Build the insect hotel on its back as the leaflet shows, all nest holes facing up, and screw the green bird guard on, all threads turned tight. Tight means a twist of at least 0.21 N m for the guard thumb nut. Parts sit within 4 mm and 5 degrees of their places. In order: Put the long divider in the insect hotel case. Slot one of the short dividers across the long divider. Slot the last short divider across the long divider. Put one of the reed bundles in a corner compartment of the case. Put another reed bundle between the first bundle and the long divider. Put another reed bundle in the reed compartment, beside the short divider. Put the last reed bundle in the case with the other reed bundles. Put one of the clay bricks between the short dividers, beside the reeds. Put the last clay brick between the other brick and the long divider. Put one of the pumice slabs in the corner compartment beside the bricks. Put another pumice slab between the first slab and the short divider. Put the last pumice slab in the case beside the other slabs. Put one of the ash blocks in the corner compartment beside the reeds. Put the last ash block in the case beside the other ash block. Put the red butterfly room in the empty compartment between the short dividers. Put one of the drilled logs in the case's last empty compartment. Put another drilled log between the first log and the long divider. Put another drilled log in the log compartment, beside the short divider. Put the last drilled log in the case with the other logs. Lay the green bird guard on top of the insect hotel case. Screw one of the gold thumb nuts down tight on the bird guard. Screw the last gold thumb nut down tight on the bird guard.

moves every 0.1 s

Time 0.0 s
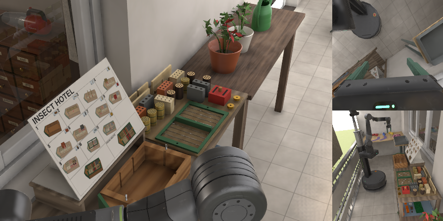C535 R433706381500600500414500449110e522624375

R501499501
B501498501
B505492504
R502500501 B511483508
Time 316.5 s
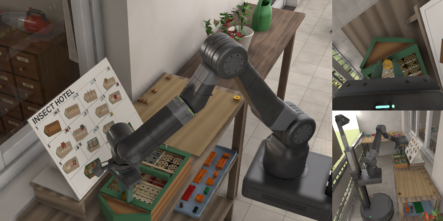C535 R467766508500600500437500577027e538649524

hold
hold
R501499501500495500500
R501499501500476500500
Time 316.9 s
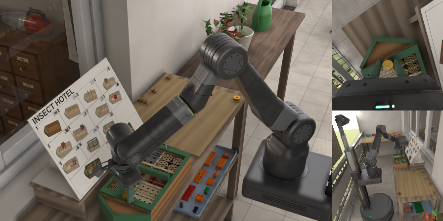C535 R467766508500600500434500575037e538649524

R501499501500456500500
R501499500500447500500
R501499500500446500500
R501499501500445500500
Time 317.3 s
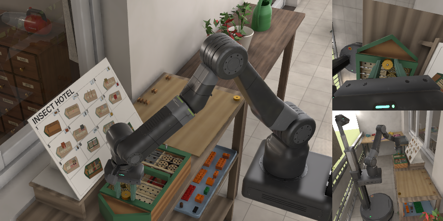C535 R467766508500600500401500511037e538649524

R501499501499445500500
R502499501499446500500
R501499500500446500500
R501499500500445500500
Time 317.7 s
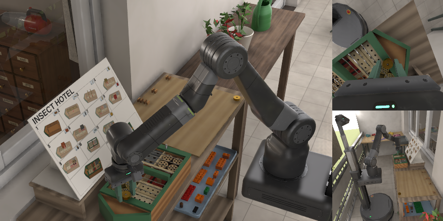C535 R467766508500600500425500434037e538649525

R501499500500445500500
R501499501500445500500
R501499501500445500500
R501499501500445500500
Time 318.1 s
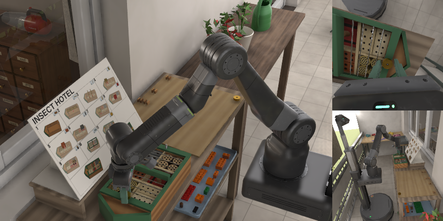C535 R467766508501600500500500400037e537649524

R501499501500445500500
R502499500500446500500
R502499500500446500500
R501499501500445501500
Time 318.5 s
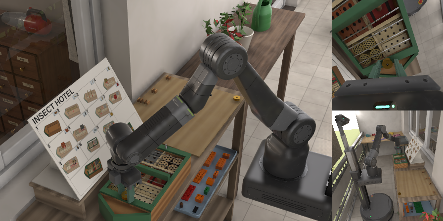C535 R467766508501600500574500433037e537649524

R501499501500445500500
R501499500500445500500
R501500500500445500500
R501499501500446500500
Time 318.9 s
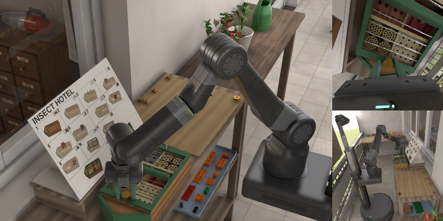C535 R467766508500600501599499510037e538649524

R501499501500446500500
R501499500499445500500
R501499500499445500500
R501499501500445501500
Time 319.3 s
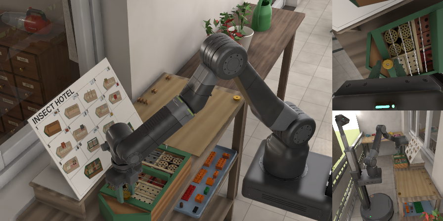C535 R467766508501600500567500574037e537649524

R501499501500449501500
R501499500500466500500
R501500500500484500500
hold
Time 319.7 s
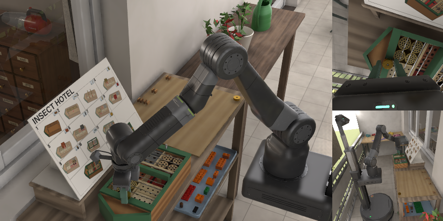C535 R467766508500600500511500599037e538649524

R501499501500499500500
R501499501500500500492
hold
hold
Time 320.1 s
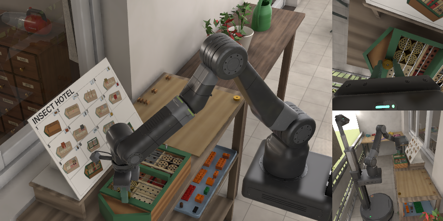C535 R467766508500600500509500600029e538649524

R502499500500500500492
hold
hold
R501499500500504500500
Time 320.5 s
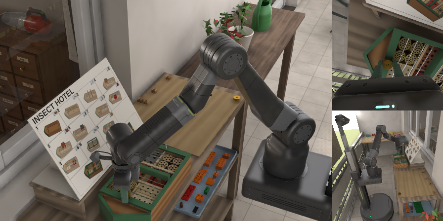C535 R467766508500600500510500600027e538649524

R501499500500522500492
R501499500500541500500
R501499500500549500500
R501499500500551500500
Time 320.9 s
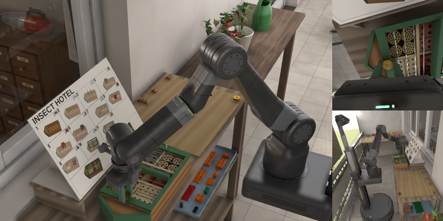C535 R467766508500600500557500582027e537649524

R501499500500552500500
R501499500500552500500
R501499500500551500500
R501499500500551500500
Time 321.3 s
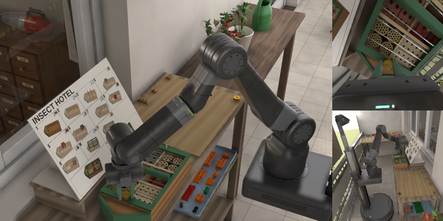C535 R467766508500600500600500508027e537649524

R501498500500551500500
R501498500500551500500
R501498500500552500500
R501498500500552500500
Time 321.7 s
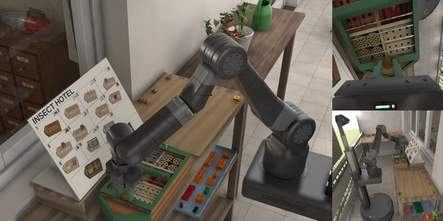C535 R467766508500600500576500435027e537649524

R501498500500551500500
R501498500500551500500
R501498500500551500500
R500498500500551500500
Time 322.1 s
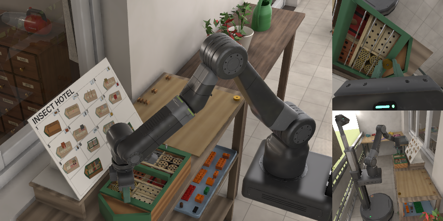C535 R467766508500600500508500400027e538649524

R500498500500551500500
R500498500500552500500
R500498500500552500500
R500498500500551500500
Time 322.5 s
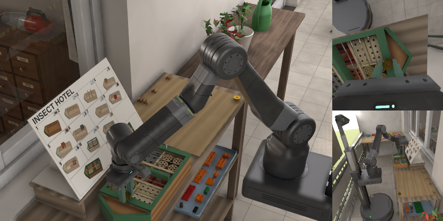C535 R467766508500600500435500424027e537649524

R500498501500551500500
R501498501500551500500
R501498501500551500500
R501498501500551500500
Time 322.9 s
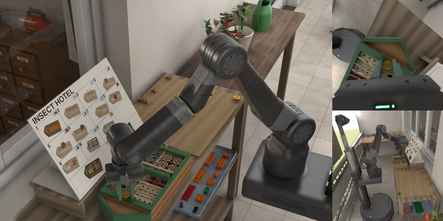C535 R467766508500600500400500491027e538649524

R501498501500551500500
R501498501500552500500
R501498501500552500500
R501498501500548500500
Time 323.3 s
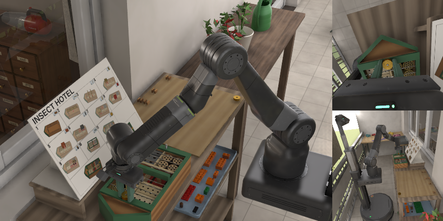C535 R467766508500600500423500564027e538649524

R501498501500529500500
R501498501500510500500
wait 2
R501498501500500500510
hold
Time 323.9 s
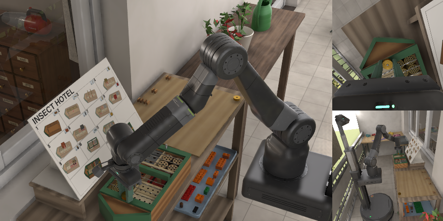C535 R467766508500600500436500577027e538649524

hold
hold
hold
hold
